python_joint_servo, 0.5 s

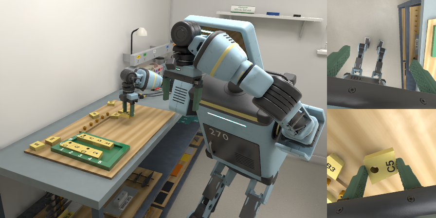R joints -47 46 91 121 -92 104 -9, 150 -607 927, 0 1 -100, 7 100 1, 53. L joints 150 0 -73 68 -65 115 -102, 430 -35 1225, 1 0 -100, 0 -100 0, 110. Torso joints 378. Base. Camera 1066 452 1513, -70 -61 -37, -67 74 6
right.servo_j([-0.828, 0.807, 1.592, 2.118, -1.606, 1.822, -0.155])
right.gripper.move(0.053)
left.servo_j([2.625, 0.009, -1.271, 1.194, -1.132, 2.015, -1.774])
left.gripper.move(0.110)
torso.move(0.378)
base.move(0.000, 0.000, 0.000)

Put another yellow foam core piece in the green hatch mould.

right.servo_j([-0.783, 1.180, 1.467, 2.216, -1.556, 1.762, 0.798])
right.gripper.move(0.052)
